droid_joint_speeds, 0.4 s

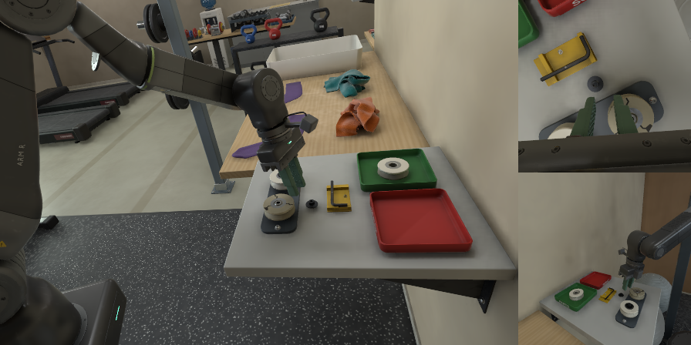R joints -25 42 80 -15 54 -104, 613 139 65, 16 -15 -98, -68 -73 0, 24. Torso joints 431. Camera 495 -420 467, 7 85 -52, 96 -19 -19

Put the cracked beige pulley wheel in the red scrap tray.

[-0.40, -0.14, 0.83, -1.59, -0.29, 1.67, 0.20, 0.000]
